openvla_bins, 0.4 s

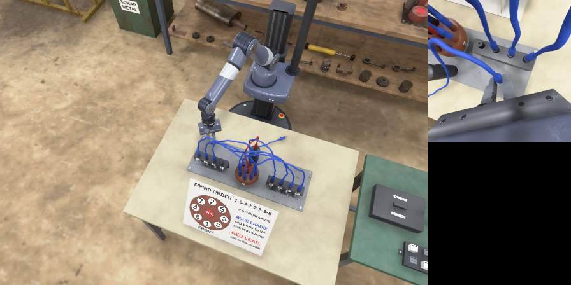R -12 -7 1569, 10 75 65, -98 21 -8, 15. Base. Camera 1529, -3 -49 -87

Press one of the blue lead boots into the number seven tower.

167 165 101 83 148 152 0 128 128 128
